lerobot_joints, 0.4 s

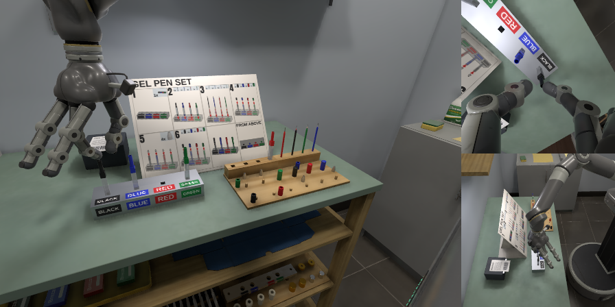R joints 21 64 55 79 -72 75 -102, 696 129 161, -2 5 -100, -49 87 5, 15, tips 0 -21 176, 30 125 157, 0 17 178, -30 125 157. Torso joints 868. Camera 169 194 389, 69 -56 -46, -62 -79 3
{"j1.pos": 21.3, "j2.pos": 63.8, "j3.pos": 54.6, "j4.pos": 78.9, "j5.pos": -71.7, "j6.pos": 75.5, "j7.pos": -101.5, "grip.pos": 10, "thumb_x.pos": 0.0, "thumb_y.pos": -20.9, "thumb_z.pos": 176.1, "index_x.pos": 30.3, "index_y.pos": 124.6, "index_z.pos": 156.8, "middle_x.pos": 0.0, "middle_y.pos": 17.3, "middle_z.pos": 177.9, "ring_x.pos": -30.3, "ring_y.pos": 124.5, "ring_z.pos": 156.8, "t1.pos": 867.7}

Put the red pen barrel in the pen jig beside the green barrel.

{"j1.pos": 32.1, "j2.pos": 60.0, "j3.pos": 55.9, "j4.pos": 86.3, "j5.pos": -70.5, "j6.pos": 73.8, "j7.pos": -106.0, "grip.pos": 11, "thumb_x.pos": 0.0, "thumb_y.pos": -21.1, "thumb_z.pos": 175.5, "index_x.pos": 30.3, "index_y.pos": 124.7, "index_z.pos": 156.7, "middle_x.pos": 0.0, "middle_y.pos": 18.0, "middle_z.pos": 177.9, "ring_x.pos": -30.3, "ring_y.pos": 125.2, "ring_z.pos": 157.4, "t1.pos": 867.4}
